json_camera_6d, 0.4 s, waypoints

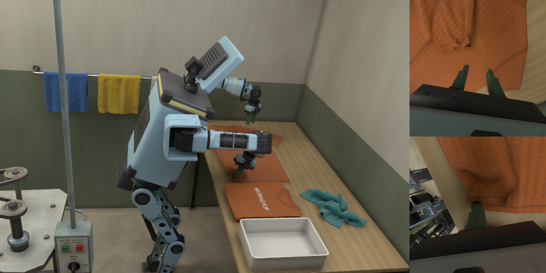R 174 213 2072, -44 81 38, 88 32 35, 0. L 296 -94 2450, -10 88 47, 71 -27 65, 40. Base. Camera 1981, 11 -87 -47
{"right": {"position": [0.174, 0.213, 2.072], "rotation": [-0.163, -0.489, 0.857, 0.881, 0.319, 0.349], "gripper": 0.000}, "left": {"position": [0.296, -0.094, 2.450], "rotation": [-0.695, -0.397, 0.599, 0.712, -0.266, 0.650], "gripper": 0.040}, "base": [0.000, 0.000, 0.000]}

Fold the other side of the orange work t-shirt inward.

{"right": {"position": [0.234, 0.222, 2.079], "rotation": [-0.163, -0.489, 0.857, 0.894, 0.293, 0.338], "gripper": 0.000}, "left": {"position": [0.304, -0.093, 2.454], "rotation": [-0.532, -0.444, 0.721, 0.841, -0.180, 0.510], "gripper": 0.040}, "base": [0.000, 0.000, 0.000]}
